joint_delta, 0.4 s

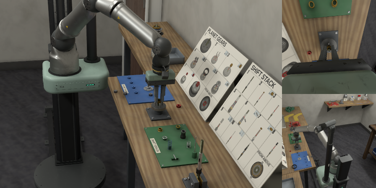R joints -25 43 15 74 -12 64 41, 553 352 68, 0 0 -100, 1 -100 0, 14. Torso joints 516. Base. Camera 2030 -78 865, -87 21 -45, 22 98 3

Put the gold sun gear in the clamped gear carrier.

R500500500500500500500515 B500500500
